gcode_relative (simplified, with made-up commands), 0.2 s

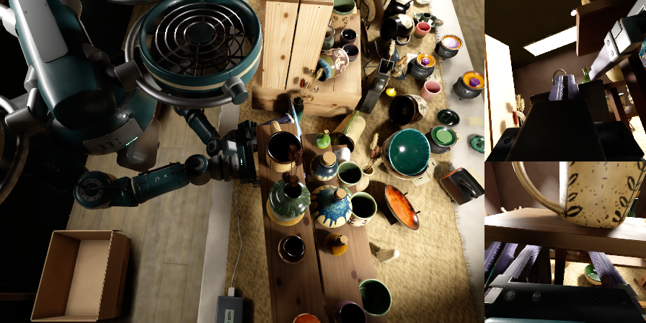R 375 341 233, 40 92 -1, 92 -40 -1, 80. L 283 378 233, 40 69 60, 91 -38 -16, 9. Camera 568 104 863, -36 18 -91, 50 86 -3

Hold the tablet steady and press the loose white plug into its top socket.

T2 G91 G1 X0.1 Y0.0 Z1.0 A-0.6 B-1.4 C-0.5 S4.4
